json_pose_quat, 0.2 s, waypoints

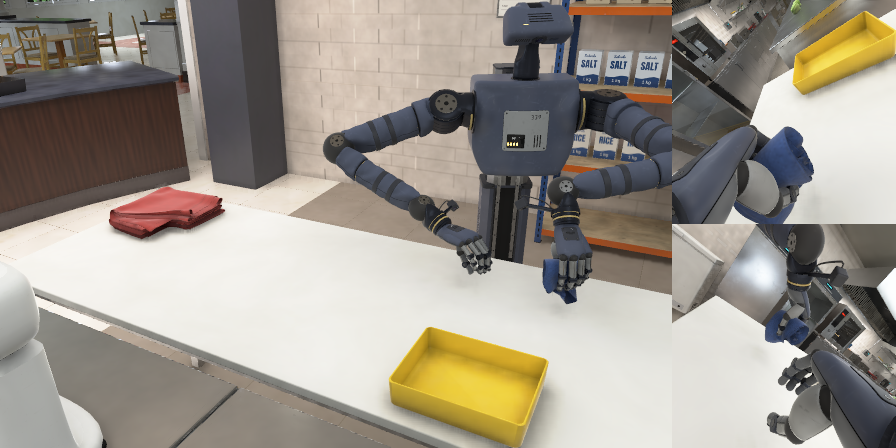R 410 -146 57, 31 35 -88, 59 65 47, 38, tips 15 20 124, 21 73 126, 4 73 125, -13 74 122, -28 76 109. L 540 29 91, 8 0 -100, -100 -3 -8, 18, tips 16 -27 124, 21 -60 125, 4 -58 125, -13 -54 121, -28 -55 109. Base. Camera 1762 -345 783, -91 -12 -41, -11 99 -4
{"right": {"position": [0.410, -0.146, 0.057], "rotation": [0.085, 0.349, 0.906, 0.226], "gripper": 0.038, "thumb": [0.015, 0.020, 0.124], "index": [0.021, 0.073, 0.126], "middle": [0.004, 0.073, 0.125], "ring": [-0.013, 0.074, 0.122], "little": [-0.028, 0.076, 0.109]}, "left": {"position": [0.540, 0.029, 0.091], "rotation": [0.027, -0.719, 0.694, -0.026], "gripper": 0.018, "thumb": [0.016, -0.027, 0.124], "index": [0.021, -0.060, 0.125], "middle": [0.004, -0.058, 0.125], "ring": [-0.013, -0.054, 0.121], "little": [-0.028, -0.055, 0.109]}, "base": [0.000, 0.000, 0.000]}

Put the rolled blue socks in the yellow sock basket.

{"right": {"position": [0.411, -0.146, 0.057], "thumb": [0.015, 0.021, 0.125], "middle": [0.004, 0.074, 0.125]}, "left": {"position": [0.546, 0.029, 0.113], "rotation": [0.011, -0.719, 0.695, -0.012], "gripper": 0.016, "index": [0.021, -0.059, 0.125], "ring": [-0.013, -0.054, 0.122], "little": [-0.028, -0.056, 0.109]}}
